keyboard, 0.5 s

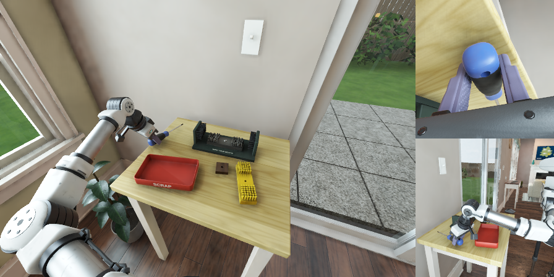R -232 469 581, 25 90 35, -81 0 59, 33. Base. Head -14 38. Camera 501, 0 62 78, 100 0 0

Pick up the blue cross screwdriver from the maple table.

> d57 r90 s42 k5 q2 j1 x2
